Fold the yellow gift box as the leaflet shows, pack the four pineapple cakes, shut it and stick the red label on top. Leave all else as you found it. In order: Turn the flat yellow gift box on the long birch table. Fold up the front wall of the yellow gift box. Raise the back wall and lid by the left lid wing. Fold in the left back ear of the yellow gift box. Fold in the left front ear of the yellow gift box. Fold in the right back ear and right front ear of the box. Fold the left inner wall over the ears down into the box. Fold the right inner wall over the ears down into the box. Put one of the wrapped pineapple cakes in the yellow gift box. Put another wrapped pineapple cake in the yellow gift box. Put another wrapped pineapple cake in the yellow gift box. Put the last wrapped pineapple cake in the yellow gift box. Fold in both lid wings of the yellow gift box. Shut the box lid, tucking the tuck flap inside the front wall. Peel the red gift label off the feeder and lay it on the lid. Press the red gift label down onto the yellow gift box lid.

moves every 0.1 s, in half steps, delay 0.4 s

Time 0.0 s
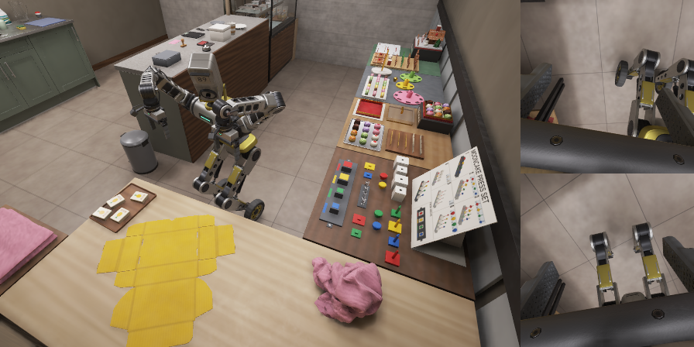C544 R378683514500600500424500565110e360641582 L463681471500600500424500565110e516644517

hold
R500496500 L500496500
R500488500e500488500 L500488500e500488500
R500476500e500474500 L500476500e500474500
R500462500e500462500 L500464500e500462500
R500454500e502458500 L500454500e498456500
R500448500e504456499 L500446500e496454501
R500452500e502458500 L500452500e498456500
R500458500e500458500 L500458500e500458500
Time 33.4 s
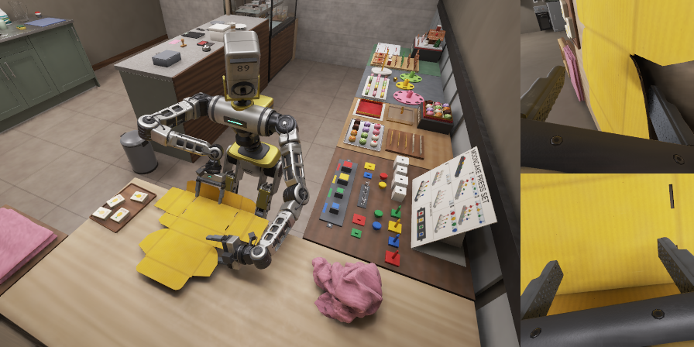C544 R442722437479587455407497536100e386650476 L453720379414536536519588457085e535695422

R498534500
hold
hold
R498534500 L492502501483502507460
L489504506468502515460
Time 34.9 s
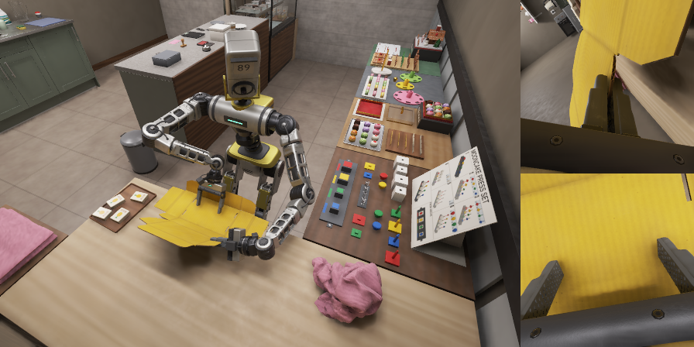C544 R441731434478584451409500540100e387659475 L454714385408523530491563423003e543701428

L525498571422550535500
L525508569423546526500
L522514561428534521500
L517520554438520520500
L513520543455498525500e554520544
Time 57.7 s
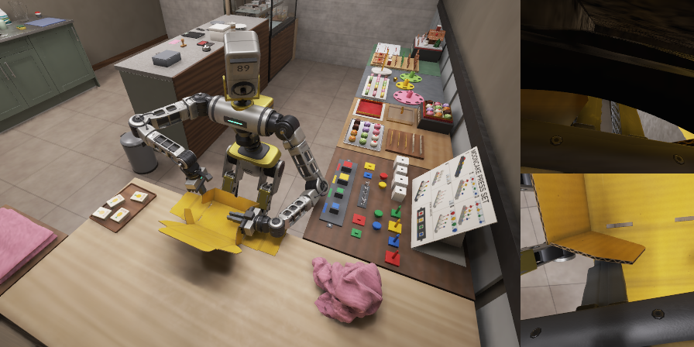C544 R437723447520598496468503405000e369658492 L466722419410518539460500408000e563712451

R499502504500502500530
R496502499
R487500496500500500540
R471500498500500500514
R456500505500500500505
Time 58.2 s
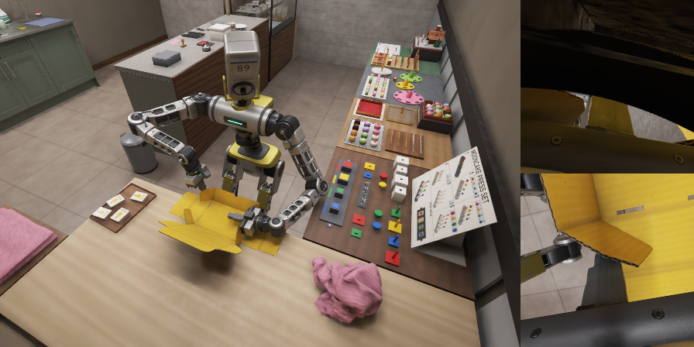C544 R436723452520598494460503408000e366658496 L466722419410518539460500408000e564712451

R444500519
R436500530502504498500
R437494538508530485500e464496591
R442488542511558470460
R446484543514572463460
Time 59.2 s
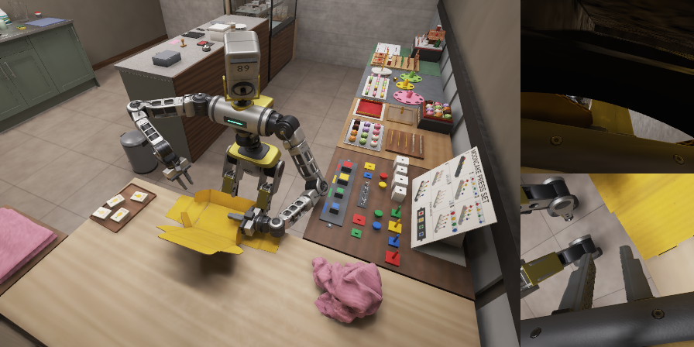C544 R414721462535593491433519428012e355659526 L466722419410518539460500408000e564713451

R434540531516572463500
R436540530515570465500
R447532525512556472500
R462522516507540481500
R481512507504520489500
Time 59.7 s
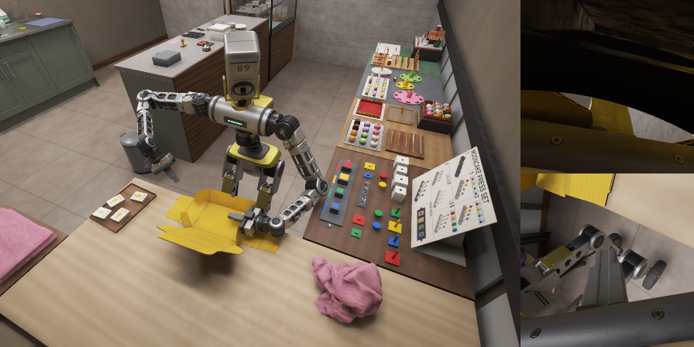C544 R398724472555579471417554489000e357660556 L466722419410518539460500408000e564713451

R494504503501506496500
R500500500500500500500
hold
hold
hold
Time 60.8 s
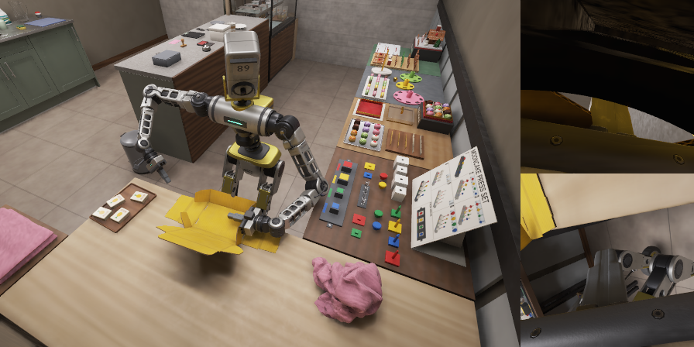C544 R386731477554569453435571529000e361659566 L466722419410518539460500408000e564713451

R509446491517512481540 L514498488
R513422480530518469540 L522490482
R515414467538524458540 L523478482496502499500
R514430445543528453522 L518458489472516488500
R511456427545528450500e473510419 L510440496446530476540
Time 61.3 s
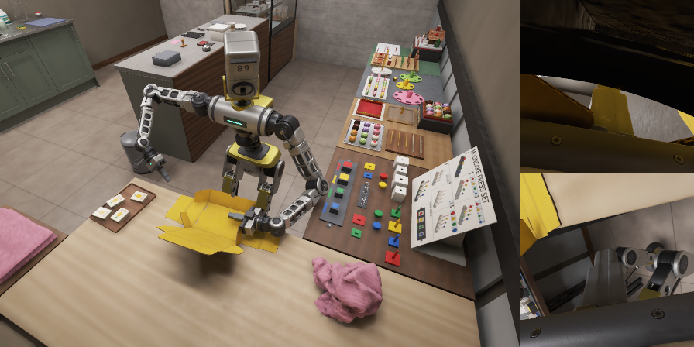C544 R387730477556569454438571532000e361659567 L467721419410518539460500408000e564712451

R509474414544528448500e474512403 L504440499431536471540
R506482408545530450500e482514398 L500452502428536469540
R505486406545530450500e489514405 L497472507430536469540
R505488406545530450500e498526411 L495486507431536471540
R505498402543530453500e507546414 L491498509431536471520
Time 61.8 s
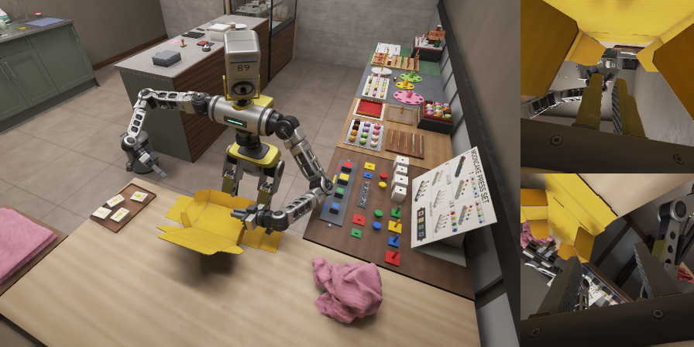C544 R390712466571560462475571566056e357660556 L471713416416533544450486415012e566705444

R506514400543528453500e518564412 L490502512431536471500
R502538400540526457500e530576410 L490506514431536471500
R499552407533524464500e539576413 L490506512431536471500
R501550427524518474500e540564431 L490506512431536471500e450474467
R500536449517512481500e535546450 L490510512431536471500e452460467
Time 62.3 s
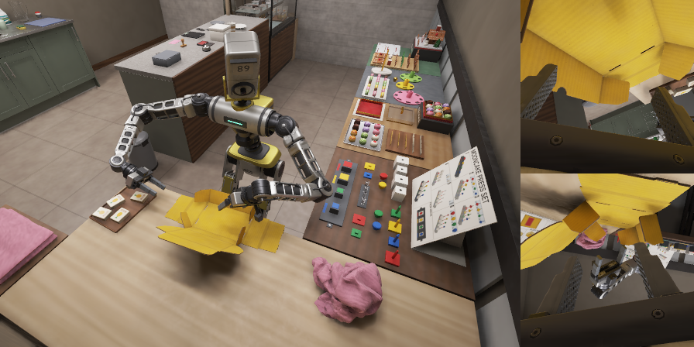C544 R392708438584537461527533591056e355666530 L470706418449582525417460462100e560693429

R498520474509508491500 L488528512431534471500e455456469
R499508492 L488548512435532472500e450482482
L490554512450526480500
L493548509470516487500
L497528505487508494500
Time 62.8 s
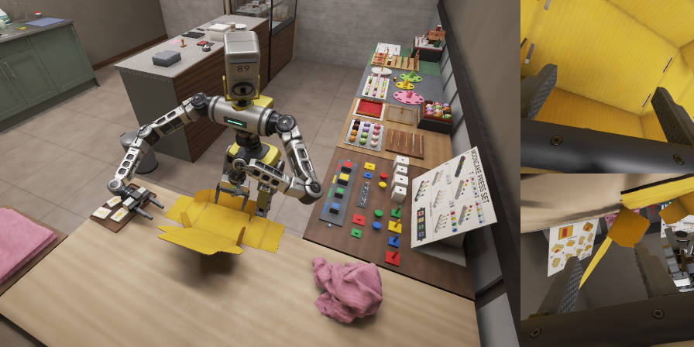C544 R392719419586524456546500589056e365683510 L467709421476594478403478514100e547685420

L498510502496502499500
hold
hold
L499528496
L499554492
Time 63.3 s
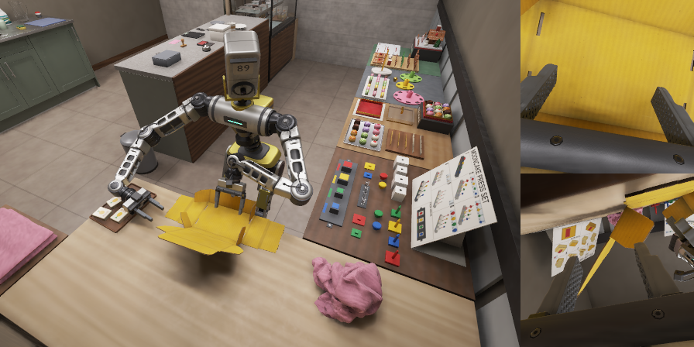C544 R392719418586524455547500588056e365684509 L465719423482586452406500534100e538685418

L499558492
L497546496
L498534498
L498522500
L487518508502502500500e486504498
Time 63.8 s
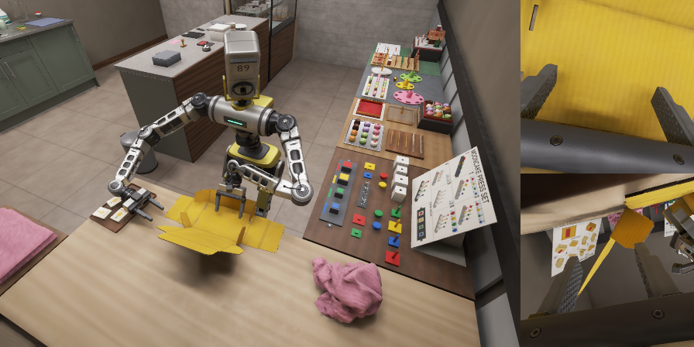C544 R392719418586524455547500588056e365684509 L465726422483586451406500534100e539687419

L472518517502504498500
L456520529504508497500
L447520537504510497500
L447520537504510497500
L456520529504508497500
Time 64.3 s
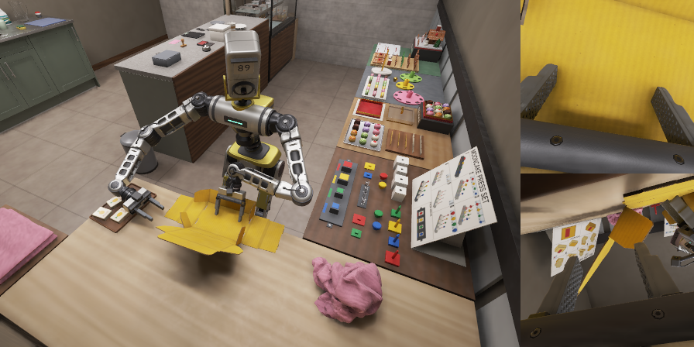C544 R392719418586524455547500588056e365684509 L464730422482585450406500534099e540690420

L477528518
L491534509
L497536507
hold
hold
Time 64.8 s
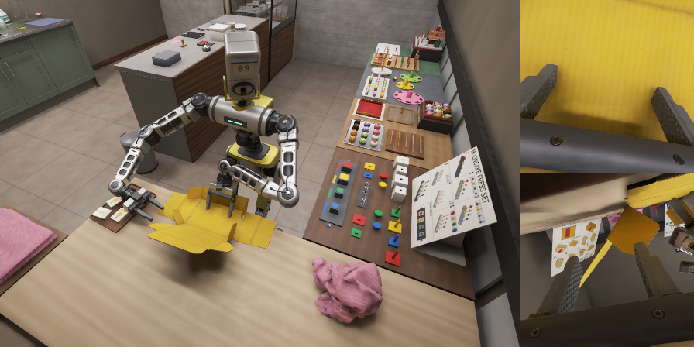C544 R392719418586524455547500588056e365684509 L453730429479584451408500539100e527693421

R517508477500496500500e518512475
R536514458500492500500e537524450
R547518450500490500500e547526438
R543516455502490500508e549522442
R538506474502492500500e533516466
R531494493500494500500e510512496
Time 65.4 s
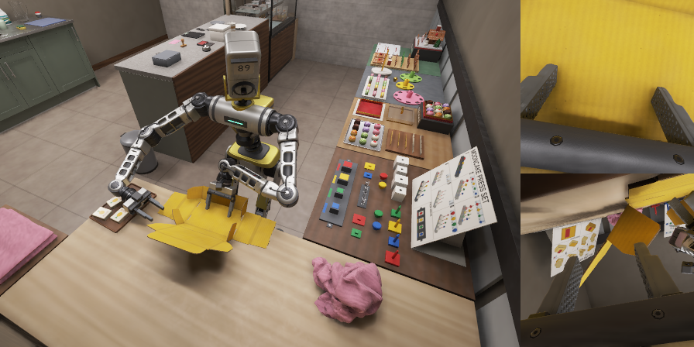C544 R393719417586524455546501589056e367685507 L453731429478584450408500539100e526693421

R527486504500494500500
R527488504500494500510
R530492495500494500500
R533496489
R536494482500498498500
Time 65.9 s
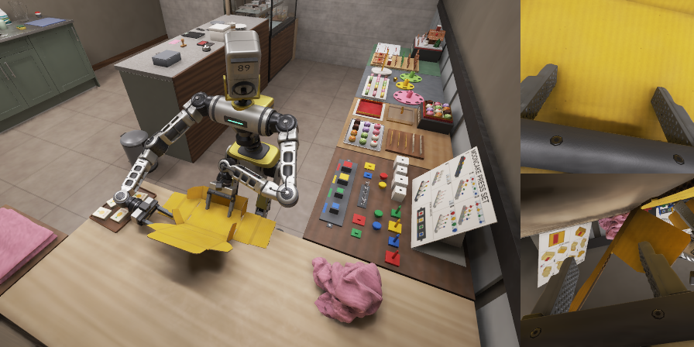C544 R405721409590524463538500592064e376690496 L453731429478584450408500539100e526693421

R533498481500498498500
R525504478
R515512477
R510516476
R511516480500500500467
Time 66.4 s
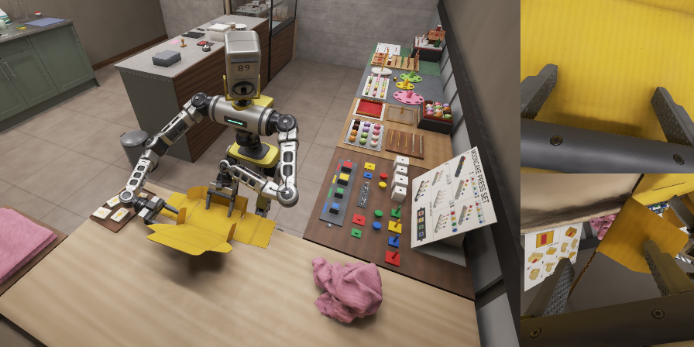C544 R413718408591524466535501594074e377691496 L453731429478584450408500539100e526693421

R512514498
R513510520500500498460
R513508532500500498490
R514510534500500498490
R513508532499500496477
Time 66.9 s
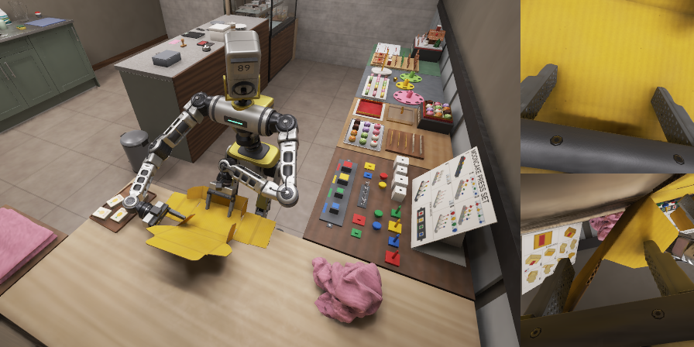C544 R418720403591524467534501594074e382691490 L453731429478584450408500539100e526693421

R513510532
R506518515
R502518502500502500536
R494512491
R484504486
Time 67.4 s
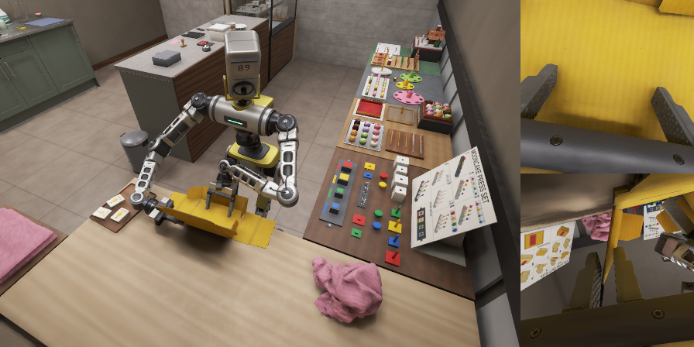C544 R423720411592521468533500595012e377695499 L453731429478584449408500539100e526693421

R444496503
R407494527500500502525e471476521
R400490556e456474552
R419486576503500504500
R449488573503500504500
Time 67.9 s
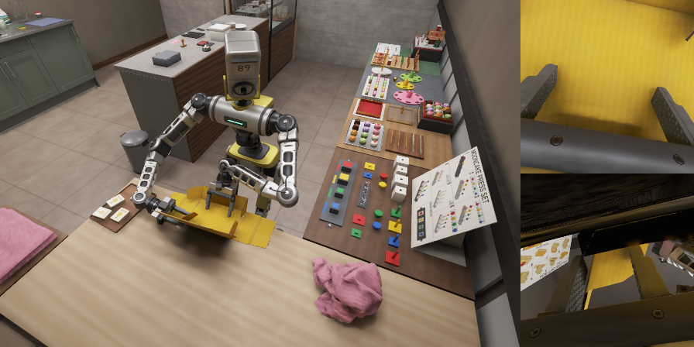C544 R423722412592520467533500594045e377697501 L453731429478584450408500539100e526693421

R472492555503500504500
R488498528
hold
hold
hold
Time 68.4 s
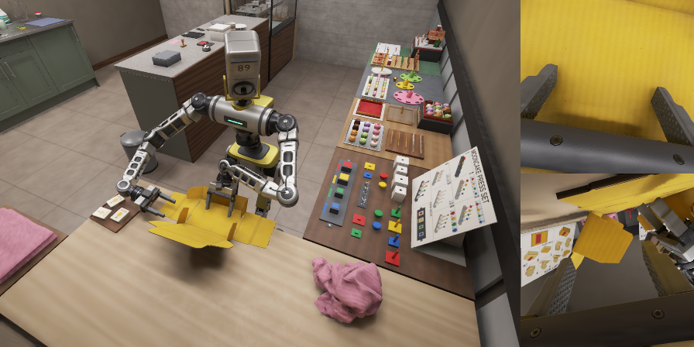C544 R402719427591523467534500594070e367692514 L453731429478584450408500539100e526693421

hold
hold
R495504495
hold
R495504497
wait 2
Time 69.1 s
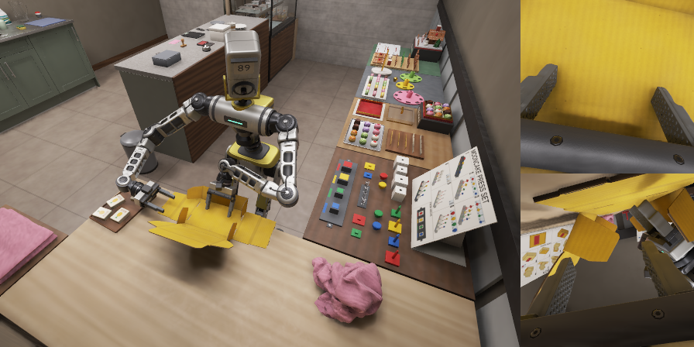C544 R401718431591524467534500594070e365691518 L452731429478584450408500539100e526693421

R510504525
R521506557
R530506588
R539506607
R545508618e484462614
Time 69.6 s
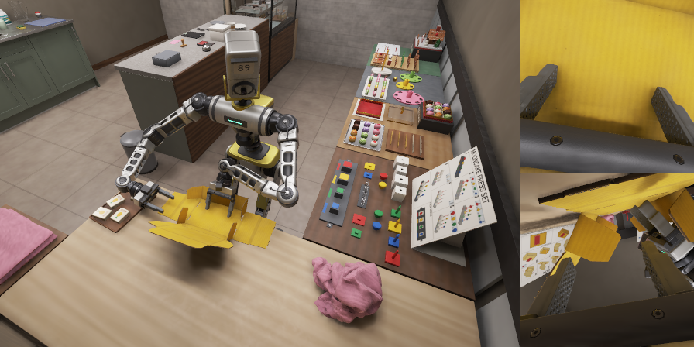C544 R401718431591524467534500594070e366691517 L452731429478584450408500539100e526693421

R551508615
R568512584
R580514546
R559508505
R528500473
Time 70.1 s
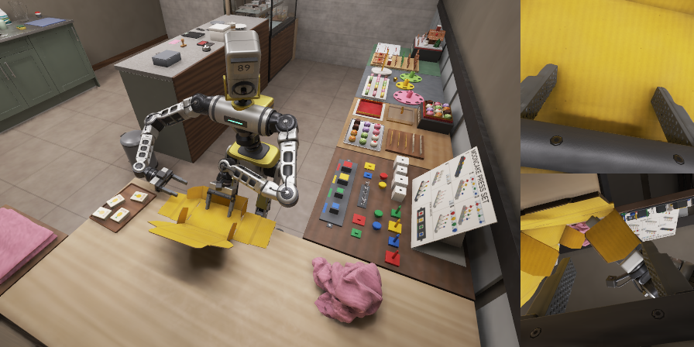C544 R411720458591525467534500594070e361687542 L452731429478584450408500539100e526693421

R512494460
R510494460
R517496469
R525496476
R529496481
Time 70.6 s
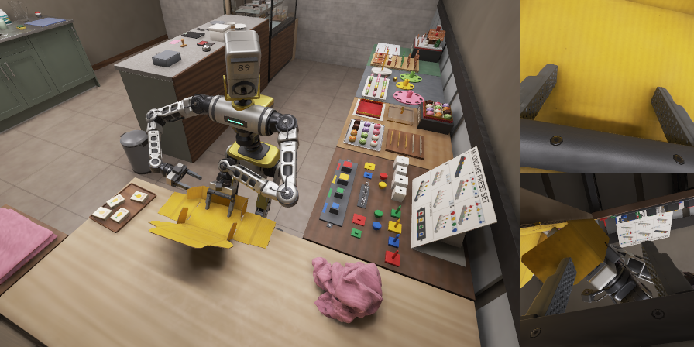C544 R425721464591524467534500594070e362685549 L452731429478584450408500539100e526693421

R530498483
R529504493
R527508504
R526512510
R522512509500500500468
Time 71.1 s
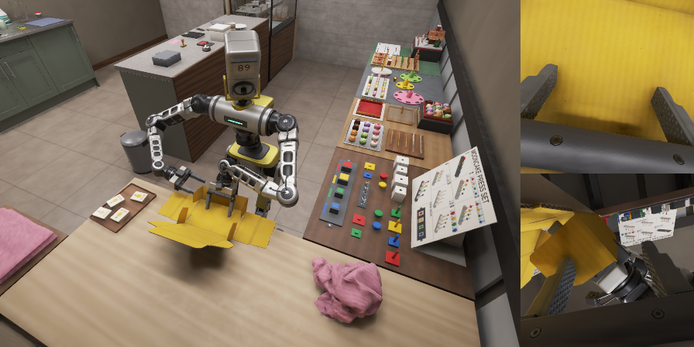C544 R432719457591524467534500594070e362689543 L452731429478584450408500539100e526693421

R512510496500500498500
R499508480499500496460
R498508474499498496469
R494512462
R492516453500500498500e507516465
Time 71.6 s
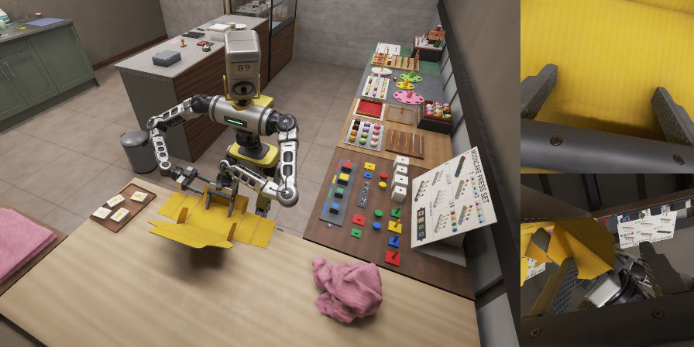C544 R438721458591524466535501594050e364691542 L452731429478584450408500539100e526693421

R492522449
R497524456 L498536511
R501528469501504504513
R507528491 L496534511
R501508508
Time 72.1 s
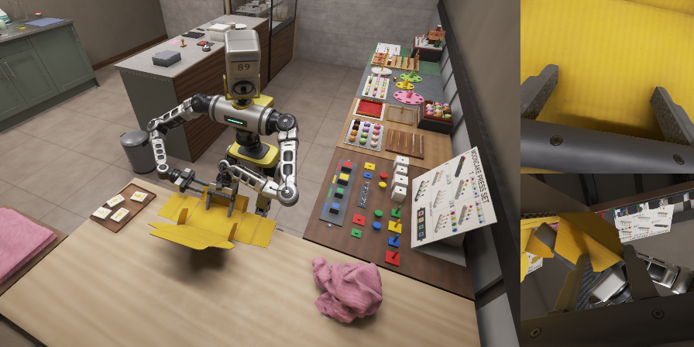C544 R437719455593520469532500595033e364693539 L453730428479583449407500537097e527693421

R464500526
R424492530502500500540
R407474513502500500540
R419454485502500500530
R448442452
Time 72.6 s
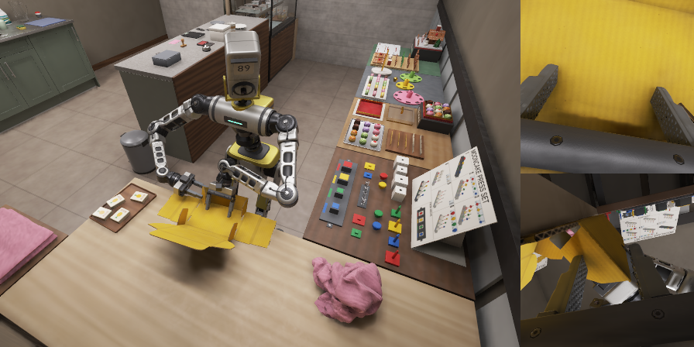C544 R436722452592521467534501594045e365695537 L453731429479584449407500538098e526693421

R476440427498500498500
R513456413495498497500
R535474411495500497500e515518417
R539490429495500497500e516514433
R529496451
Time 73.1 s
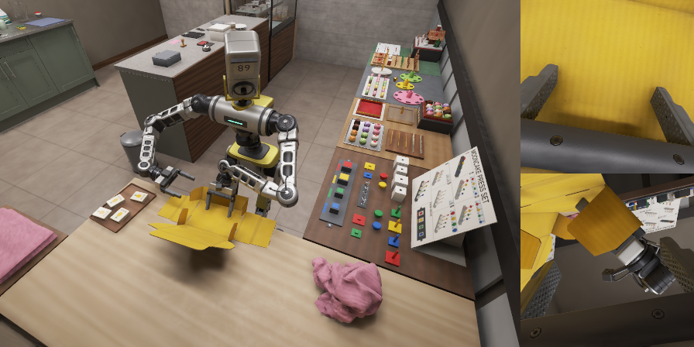C544 R418712449592521467534500594105e362688540 L453731429479584449407500538098e526693421

R514500473
hold
hold
hold
hold
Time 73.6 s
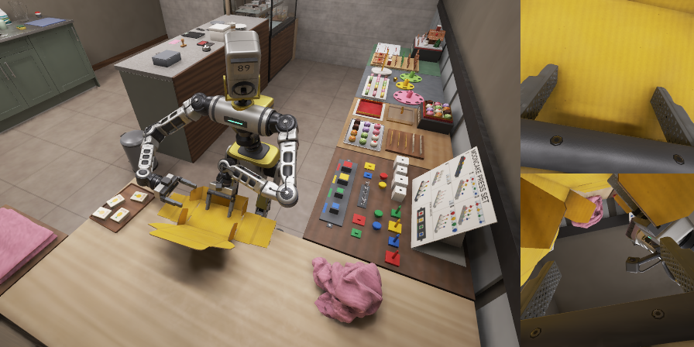C544 R425706432593517467533503594105e365692522 L453731429479584449407500538098e526693421

R482504517502500502465 L499514504510496496500
R466508540505498505500 L504498497510488496500
R458512567507498507500 L522492482506488497500e515488494
R463518589505498507500 L536492470e541480489
R481530598503498506500 L529504479
R503542597502498502500 L511518492
